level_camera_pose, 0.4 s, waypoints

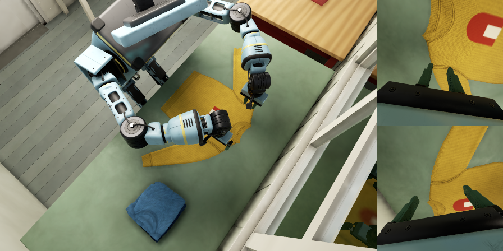R 89 1052 349, 0 100 1, -79 -1 61, 110. L 263 1100 545, 0 100 0, -79 0 61, 35. Base. Camera 1180, -3 93 37, 100 3 0
R522763337500600501421499561110 L566775386500600500421500561035 B500500500

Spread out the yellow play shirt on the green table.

R524768338500600501421499561091 L566778387
